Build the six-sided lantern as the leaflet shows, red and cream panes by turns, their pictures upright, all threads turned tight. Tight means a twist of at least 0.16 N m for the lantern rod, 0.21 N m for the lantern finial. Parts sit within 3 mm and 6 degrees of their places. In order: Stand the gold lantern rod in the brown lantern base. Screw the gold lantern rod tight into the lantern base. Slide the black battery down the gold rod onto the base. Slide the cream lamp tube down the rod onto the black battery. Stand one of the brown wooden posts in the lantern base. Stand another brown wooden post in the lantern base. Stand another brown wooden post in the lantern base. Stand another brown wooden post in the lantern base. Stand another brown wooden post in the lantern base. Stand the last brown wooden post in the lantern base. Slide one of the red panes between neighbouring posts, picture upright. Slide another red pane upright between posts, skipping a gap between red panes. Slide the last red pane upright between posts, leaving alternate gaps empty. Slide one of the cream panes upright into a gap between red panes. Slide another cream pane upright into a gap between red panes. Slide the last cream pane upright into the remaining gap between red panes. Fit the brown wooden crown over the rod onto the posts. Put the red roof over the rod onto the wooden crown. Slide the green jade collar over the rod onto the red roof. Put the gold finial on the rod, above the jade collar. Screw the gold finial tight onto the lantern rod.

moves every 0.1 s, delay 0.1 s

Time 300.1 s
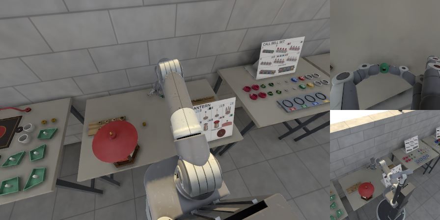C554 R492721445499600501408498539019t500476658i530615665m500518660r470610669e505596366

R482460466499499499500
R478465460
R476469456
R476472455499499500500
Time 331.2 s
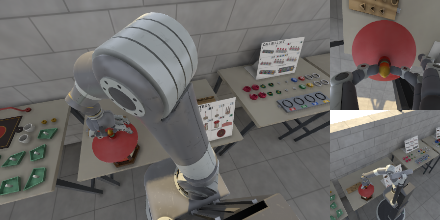C554 R431661329502600501592498539025t500473658i530596676m500522659r470594676e495531287

R500500500t500495500i500512494m500506500r500513494
Ri500517490r500520489
Rt500499500i500516490r500519488
R500500500500499500500i500515489r500515490
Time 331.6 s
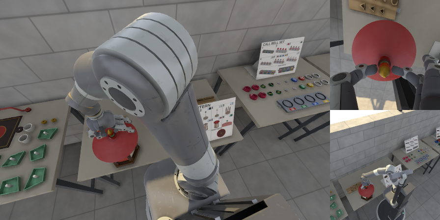C554 R431661329502600501592498540035t500469657i530608669m500527659r470609669e495531287

R500500500500489500500i500513490m500501501r500512491
R500500500500476500500r500509493
R500500501500463500500i500506495
R500500501500454500500r500502498
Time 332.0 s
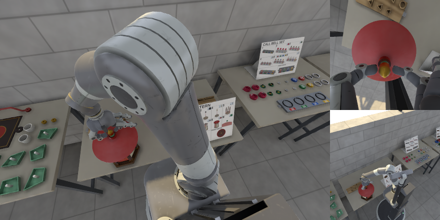C554 R431661329502600501578498562036t500469657i530622659m500528660r470623658e496531288

R500500500500451500500
R499499500500450500500r500502498
R499499500500451500500r500503497
R500500501500452500500
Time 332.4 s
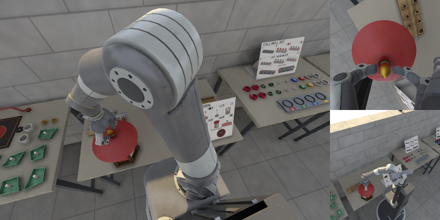C554 R430661329500600502513498599036t500469657i530624657m500529660r470622659e497530290

R500500500500452500500
R500499500500452500500
R500500500500453500500
R500500500499453500500
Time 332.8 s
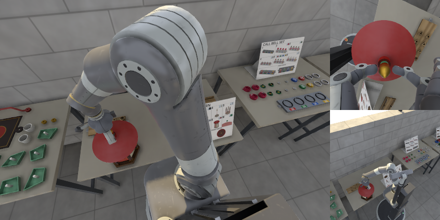C554 R430661329499600502442498581036t500470657i530624657m500529660r470622659e499530292

R500500499499452500500
R500500499500452500500
R500500499500453500500
R500500500500453500500e500500502
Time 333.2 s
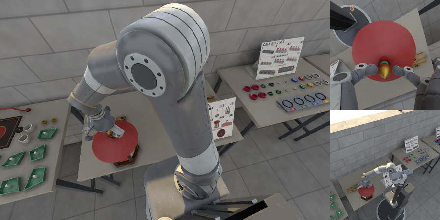C554 R430661328498600500402498520036t500470657i530624657m500529660r470622659e500530294

R500500500500452500500
R500500499500452500500
R501500500500453500500
R501500500500453500500
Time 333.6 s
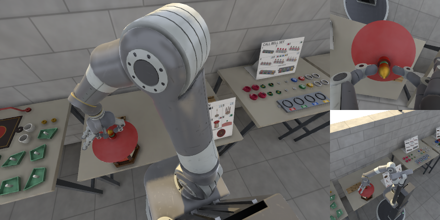C554 R430661328498600499415498448036t500470657i530624657m500529660r470622659e501530296

R500500500500452500500
R500500500500452500500
R500500500500452500500
R501500500500453500500t500505501m500495500r500502498
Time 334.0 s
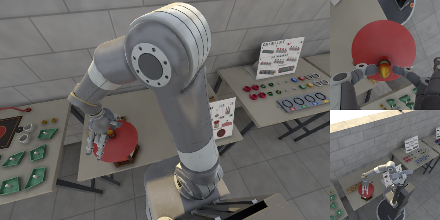C554 R430662328499600498473498404036t500470657i530624657m500529660r470622659e502531299

R501500500500461500500t500508501m500492500
R500500500500473500500t500504499i500498502m500493497r500501499
R500500500500486500500t500502500i500501500m500497500r500503497
R500500499t500497500m500499500
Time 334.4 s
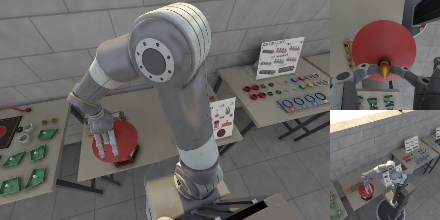C554 R430662328500600498525498403024t500474658i530624658m500522659r470621660e503531302

Rt500504498i500498502m500491497r500502498
Rt500511494i500493506m500481490r500498501
R500500500500504500500t500516492i500493506m500476486r500495504
R500499500500516500500i500492506r500493505
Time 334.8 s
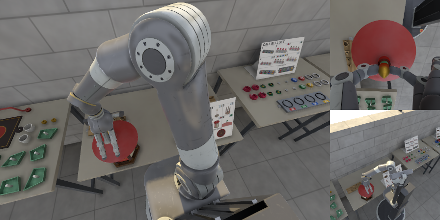C554 R430662328500600498525498403021t500475657i530621661m500519659r470617663e503531302

R500499500500530500500t500516492i500492506m500476487r500495504
R499499500501540500500i500492506r500497502
R499499500501546500500i500492505r500499500
R500499500500549500500i500492505
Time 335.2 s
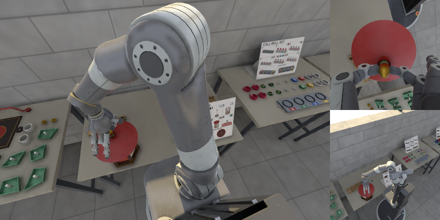C554 R430662328500600498476498403020t500475657i530612667m500519659r470608670e502531300

R500499501500549500500t500515493i500492505m500477488r500501499
R500499501500549500500t500514493i500492505m500478488
R500499501500549500500
R500499501500549500500t500513493m500479489
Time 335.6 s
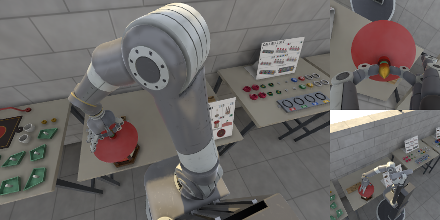C554 R430662328498600499415498447020t500476658i530602673m500519659r470603673e501531298

R500499500500549500500t500513494m500480490
R500499500501548499500t500512494
R501499500500548499500m500481490
R501500500500549500500
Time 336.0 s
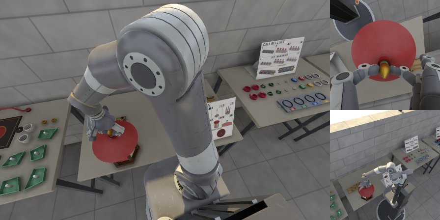C554 R430662329498600500402498520020t500475658i530600675m500519659r470603673e500530295

R501500500500549500500
R501499500500549500500
R501499500500549500500
R501500500500548500500
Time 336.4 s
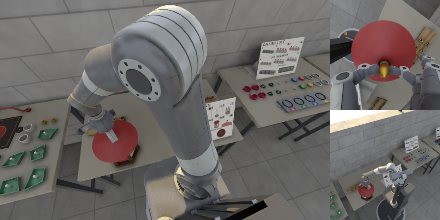C554 R430662329499600501444498583020t500475658i530600675m500519659r470603673e499530292

R501500500500549500500
R501499499500549500500
R501499499500549500500
R501500499499549500500e494501493
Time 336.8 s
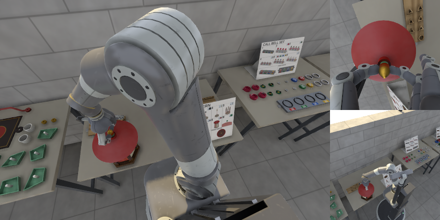C554 R430662329500600502516498599020t500475658i530600675m500519659r470603673e498530290

R501499499499549500500
R501499499500546500500
R501500499500539500500
R500499499500530500500t500506497m500489495r500503498
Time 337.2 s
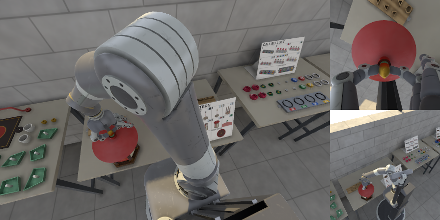C554 R431662329501600501578498563020t500475658i530600675m500519659r470603673e496531288

R500499499500520500500t500501500m500499500r500501500
R500499499500511500500t500499500m500501500
R500500500500504500500t500497500m500502500
Rt500496499m500503499
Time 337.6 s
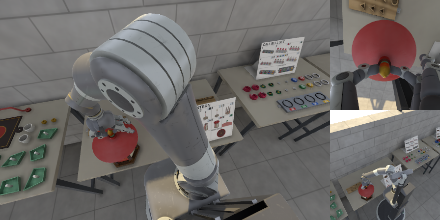C554 R431662329502600501592498540023t500474658i530600675m500521660r470603674e495531287

Rt500494500i500506497m500507500r500505497
Rt500496500i500514491m500507500r500513491
Rt500498500i500518488m500505500r500511492
Ri500515489m500501500r500514489
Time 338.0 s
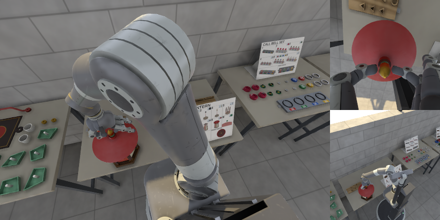C554 R431662329502600501592498540035t500469658i530608670m500528660r470611669e494531287

R501500500500494500500i500511492
R501500500500481500500i500506495
R500499500500468500500i500505496r500508493
R499499500500458500500i500504497r500505496
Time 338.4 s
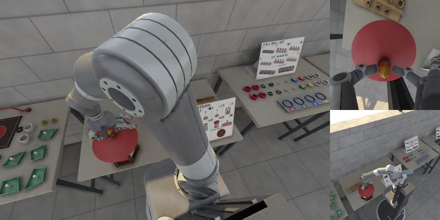C554 R431662329502600501582498558035t500469657i530622660m500528660r470620662e495531287

R499500501500452500500r500505496
R500500501500450500500t500501500
R500500500500450500500
R500500500500451500500
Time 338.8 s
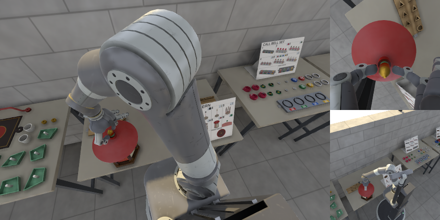C554 R430662329500600502521498598035t500469658i530624657m500528660r470624658e497530289

R500500500499452500500
R499499500499452500500
R499499500500452500500
R500500500500453500500
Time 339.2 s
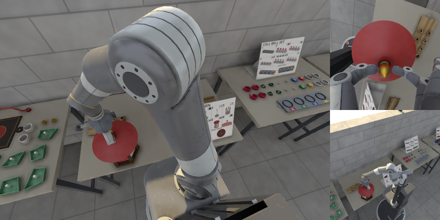C554 R430662329499600501448498585034t500470657i530624657m500528660r470623659e498530292

R500500500500453500500
R500500500500452500500
R500500499500452500500
R500500499500453500500
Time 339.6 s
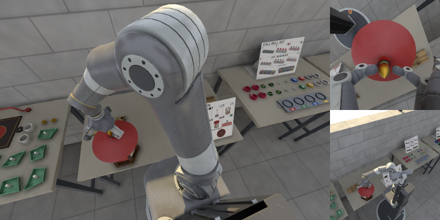C554 R430662329498600501404498527034t500470657i530624657m500528660r470623659e500530294

R500500500500453500500
R501500500500452500500
R501500499500452500500
R500500499500453500500
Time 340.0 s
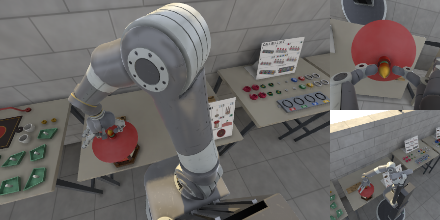C554 R430662328498600499411498454034t500470657i530624657m500528660r470623659e501530296

R500500500500452499500e500501504
R501500500500450499500
R501500500500450500500
R501500500500451500500t500502500m500498500
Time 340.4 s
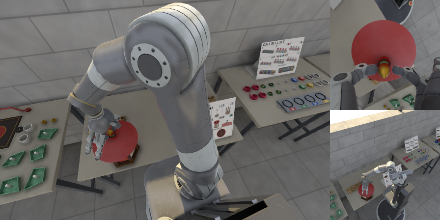C554 R430662328500600498468498405034t500470657i530624657m500528660r470623659e502531299

R500500500500459500500t500511500m500489500
R500500500500469500500t500503499i500499501m500496498r500501499
R500500500500482500500t500500501i500501500m500499500r500502498
Rt500498500m500498500
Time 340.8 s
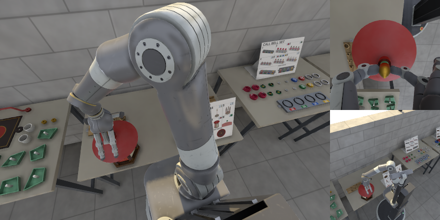C554 R431662328500600498524498403024t500474658i530624657m500522659r470623659e503531301

Rt500506497i500497503m500488496r500499500
Rt500513493i500493506m500478489r500496503
R501500500500501500500t500516492i500491508m500476486r500493506
R500499500500512500500i500491507m500478487r500494505
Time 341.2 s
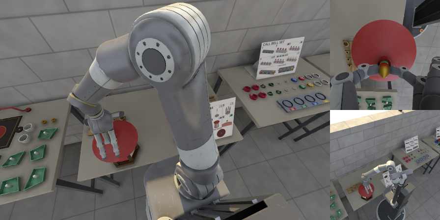C554 R430662328501600498526498403020t500475657i530620661m500518658r470616664e503531302

R500498500500526500500t500516492i500492506m500477487r500495503
R500499500500538500500i500492506r500496503
R500499500500546500500t500515493i500492505m500477488r500496502
R500499500500548500500t500514493m500478488r500494504
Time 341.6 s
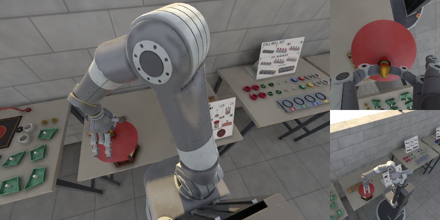C554 R430662328500600498481498402019t500476657i530611668m500518659r470611668e502531301

R500499500500548500500i500497502r500496502
R500499500501549500500t500513494i500495502m500480489r500495503
R500499500501549500500t500512494i500495503
R500499500500549500500i500497502m500481490r500495502
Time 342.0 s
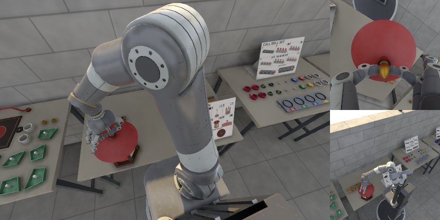C554 R430662328499600499418498442019t500476657i530604672m500518659r470604672e501531298

R500499500500549500500i500496502
R501499500500549500500i500498501r500497501
R501499500500548500500t500511495i500499500r500495502
R501499500500548500500i500499500r500495502
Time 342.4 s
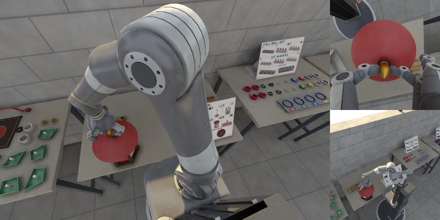C554 R430662329498600500401498515019t500476657i530600675m500518659r470600674e500530295

R501499500500549500500
R501499500500549500500i500497501m500482491
R501499500500549500500i500496501
R501499500500549500500
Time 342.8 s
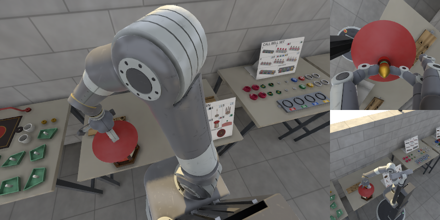C554 R430662329498600501439498579019t500476657i530598675m500518659r470595676e499530293

R501499499500549500500i500498501
R500499499500548500500e494501492
R501499499500548500500
R501499499500549500500
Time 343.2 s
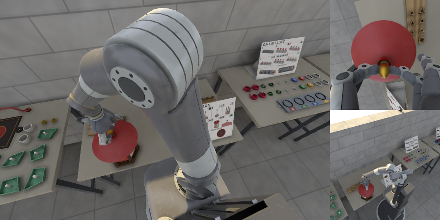C554 R430662329500600502510498599019t500476657i530595676m500519659r470595676e497530290

R500499499500549500500
R500499499500547500500
R500499500500541500500
R500499500500534500500t500507497m500487494
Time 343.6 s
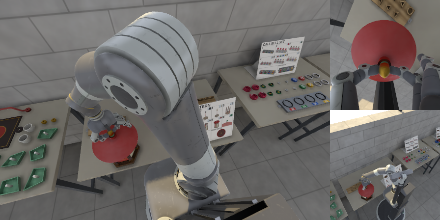C554 R431662329501600502575498567019t500476657i530595676m500519659r470595676e496531288

R500499499500524500500t500502499m500496498
R500499500500513500500t500499500m500501500
R500500500500506500500t500498500m500502500
Rt500497500m500502500
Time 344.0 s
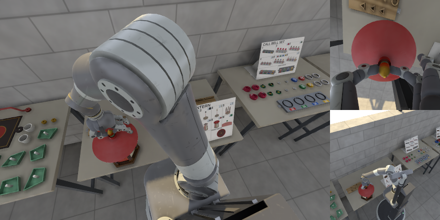C554 R431662329502600501592498540023t500474658i530595676m500520660r470595676e495531287

Rt500495500i500502499m500504500r500502499
Rt500494500i500515492m500507500r500514492
Rt500497500i500517491r500520489
Ri500516490m500504500r500518490
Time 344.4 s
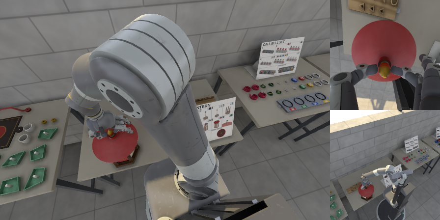C554 R431662329502600501592498539033t500470658i530603673m500526660r470602672e494531287

R500500500500496500500i500516489m500501500r500513491
R500500500500485500500i500513490r500510492
R500499500500472500500i500510492r500508493
R500499500499460500500r500506495
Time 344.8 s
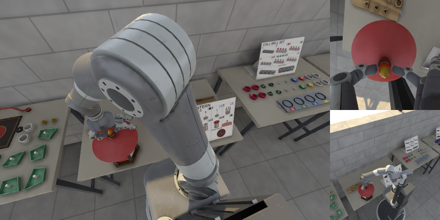C554 R431662329502600501584498554035t500469658i530622660m500528660r470620661e495531287

R500500501499453500500i500504496
R500500501500450500500i500503497
R500500500500450500500i500503497
R500500500500451500500
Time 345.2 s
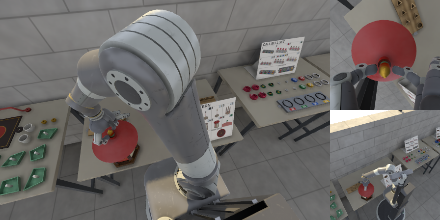C554 R430662329501600502526498596035t500469658i530622659m500528660r470625657e496530289

R499500501500452500500i500504496
R499500500500452500500
R500499500499452500500
R500499500499453500500
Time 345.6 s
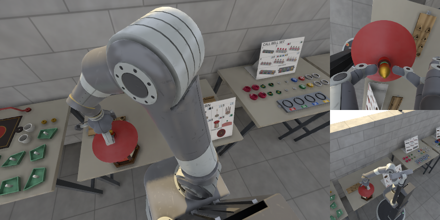C554 R430662329499600502453498588035t500469658i530622659m500528660r470625657e498530291

R500500500500453500500
R500500499500452500500
R500500499500452500500
R500500500500453500500
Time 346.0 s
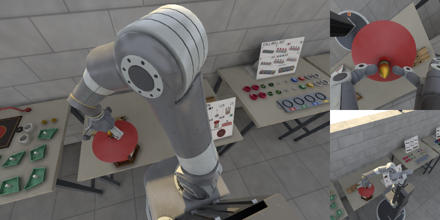C554 R430662329498600501405498532035t500469658i530622659m500528660r470625657e500530294

R500500500500453500500
R500500500500452500500
R501500499500452500500
R501500499500453500500
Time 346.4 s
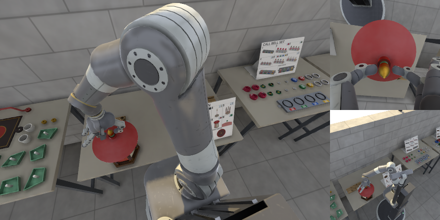C554 R430662328498600500409498459035t500469658i530622659m500528660r470625657e501530296

R501500500500452500500e500501504
R500500500500451500500
R500500500500451499500
R501500501500450499500
